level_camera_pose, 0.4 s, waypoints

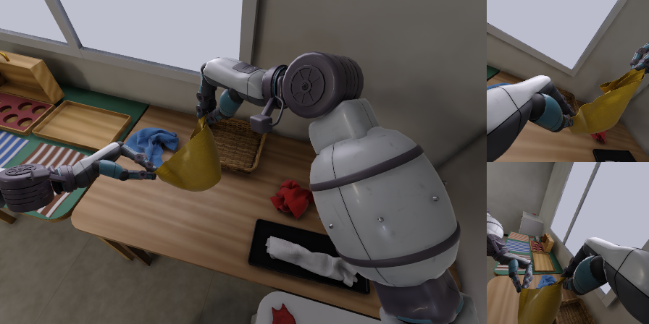R -50 349 368, -39 91 15, -60 -37 71, 0, tips 19 49 154, 30 63 155, 5 59 154. L -212 551 345, 90 42 -9, -12 5 -99, 0, tips 20 -50 154, 31 -64 155, 6 -61 153. Base. Camera 777, 6 81 58, 100 -7 0
R488587342461591515440463571000t500500500i500500500m500500500 L447638336590542491488505401000t500500500i500500500m500500500 B500500500

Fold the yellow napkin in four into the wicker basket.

R491592340452587514453461579000t504516495i499488495m501497498 L441632338584554494487509401000t503483494i498513495m500502499
